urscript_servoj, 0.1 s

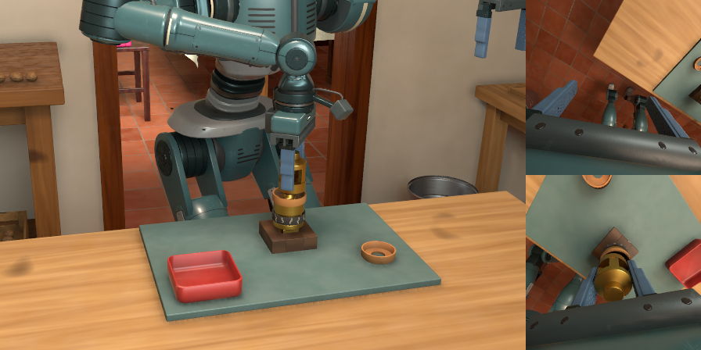R joints 103 51 -108 104 -84 80 -164, 457 -235 131, 1 0 -100, 59 -81 0, 45. L joints 120 36 -106 80 -67 97 -138, 512 210 312, 0 0 -100, 0 -100 0, 110. Torso joints 373. Base. Camera 1346 -964 605, -74 56 -38, 59 81 3
servoj([1.7978, 0.8821, -1.8915, 1.8237, -1.4722, 1.3890, -2.8620]) # right
rq_move(150) # right
servoj([2.1031, 0.6291, -1.8490, 1.3988, -1.1617, 1.6904, -2.4061]) # left
rq_move(0) # left
set_torso([0.373])
set_base([0.000, 0.000, 0.0000])

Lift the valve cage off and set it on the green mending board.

servoj([1.8029, 0.8019, -1.8699, 1.7957, -1.4487, 1.4029, -2.6724]) # right
rq_move(176) # right
servoj([2.1027, 0.6301, -1.8491, 1.3989, -1.1620, 1.6899, -2.4070]) # left
